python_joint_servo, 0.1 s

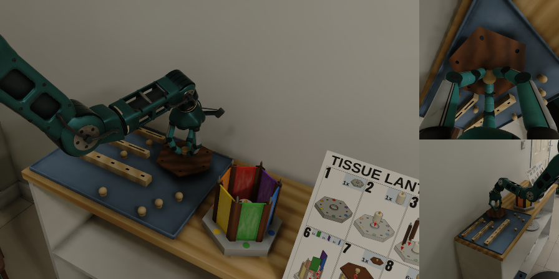R joints 43 26 73 18 -63 152, 474 -325 63, 0 0 -100, -95 31 0, 18, tips 0 -16 152, 15 8 152, -16 9 152. Torso joints 725. Base. Camera -337 -365 668, 82 -3 -57, 2 -100 8
arm.servo_j([0.746, 0.457, 1.269, 0.307, -1.098, 2.655])
arm.gripper.move(0.018)
arm.move_thumb(0.000, -0.016, 0.152)
arm.move_index(0.015, 0.008, 0.152)
arm.move_middle(-0.016, 0.009, 0.152)
torso.move(0.725)
base.move(0.000, 0.000, 0.000)

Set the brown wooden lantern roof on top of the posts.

arm.servo_j([0.795, 0.480, 1.422, 0.311, -1.300, 2.641])
arm.gripper.move(0.016)
arm.move_thumb(0.000, 0.011, 0.135)
arm.move_index(-0.018, -0.011, 0.126)
arm.move_middle(0.018, -0.011, 0.125)
